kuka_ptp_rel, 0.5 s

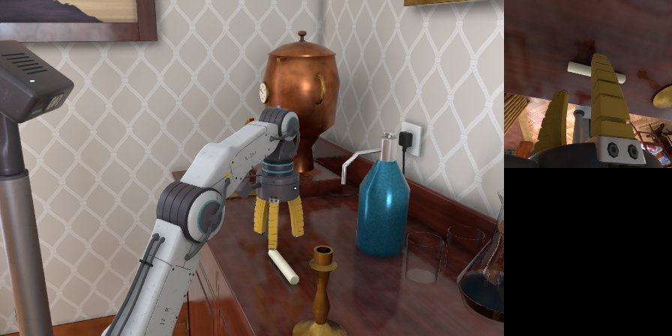R joints -33 26 48 106 3, 414 235 67, 0 0 -100, 50 -86 0, 71. Torso joints 203. Camera 98 -587 486, 29 91 -29, 95 -30 -1

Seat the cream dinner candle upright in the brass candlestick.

PTP_REL {A1 -0.42, A2 -3.93, A3 18.26, A4 -14.57, A5 0.44}
GRIP(52.3)
